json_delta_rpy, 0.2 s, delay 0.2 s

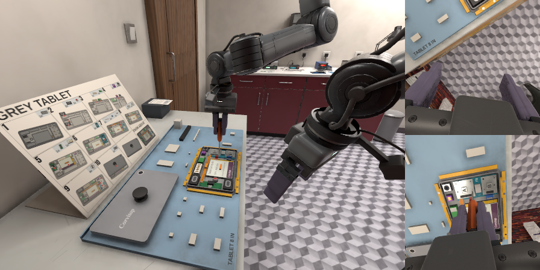R 243 -59 112, 0 0 -100, -99 13 0, 17. L 109 213 137, 18 -21 -96, -77 -64 0, 94. Base. Camera 254 511 395, 7 -88 -47, -100 -8 -1

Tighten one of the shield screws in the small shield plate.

{"right": {"position": {"x": -0.2, "y": 0.0, "z": 3.0}, "rotation": {"roll": 0.4, "pitch": 0.0, "yaw": 20.2}, "grip": 0.17}}
